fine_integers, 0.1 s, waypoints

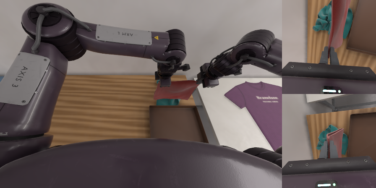R 480 -339 291, 37 -10 -92, -93 -3 -37, 4. L 483 -128 291, 37 -12 -92, -93 -4 -37, 5. Base. Head 0 57. Camera 126 -5 714, 54 0 -84, 0 -100 0
48049,-33937,29062,-20662,20356,-5074,449,48336,-12756,29121,-20771,20404,-5269,530,0,0,0,17,10001

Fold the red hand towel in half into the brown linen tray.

48350,-34855,29027,-20684,20361,-5284,0,48553,-13688,29100,-20619,20444,-5310,435,-6,-42,-4,-13,9928
